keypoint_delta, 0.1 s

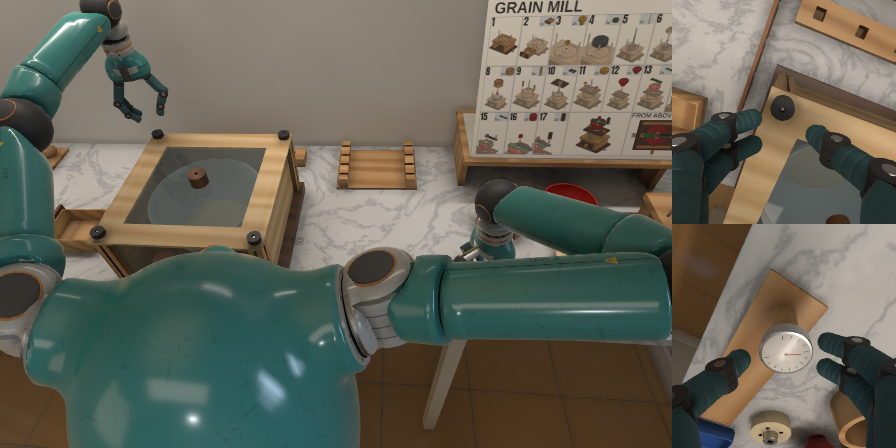R 263 724 488, 16 98 9, -51 0 86, 52, tips 0 -35 145, 12 34 147, -12 34 147. L -481 546 862, 0 100 0, 98 0 21, 34, tips 0 26 146, 12 -25 147, -12 -25 146. Base. Camera 1667, -5 75 66, 100 6 0

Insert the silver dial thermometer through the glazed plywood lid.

R500509499502500497497499505t500500500i500499500m500500500 L500500500504500501495500499t500500500i500500500m500500500 B500500500
